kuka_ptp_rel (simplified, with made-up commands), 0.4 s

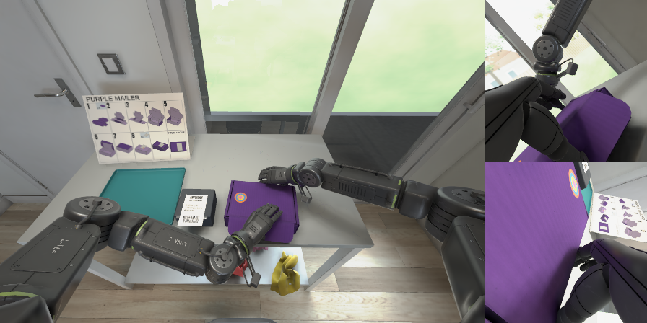R joints 68 44 -93 91 74 -25 -42, 577 -120 853, 47 -4 -88, 15 99 4, 81, tips 12 -11 103, 16 89 104, 4 89 105, -11 90 102, -24 88 86. L joints 60 26 -113 120 -36 -60 99, 392 -86 880, 47 -43 -77, -57 52 -63, 81, tips 12 13 102, 18 -89 104, 3 -90 106, -11 -90 102, -23 -87 86. Torso joints 743. Base. Head 0 45. Camera 135 -1 1415, 71 0 -71, 0 -100 0

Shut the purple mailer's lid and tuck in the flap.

R: SET_thumb({thumb_x 0.5, thumb_y 1.3, thumb_z 0.2})
R: SET_index({index_x 0.9, index_y 0.0, index_z 0.2})
L: PTP_REL {A1 -3.28, A2 1.46, A3 -0.88, A4 -2.73, A5 -9.30, A6 2.71, A7 4.76}
L: SET_thumb({thumb_x 0.3, thumb_y -2.7, thumb_z 0.6})
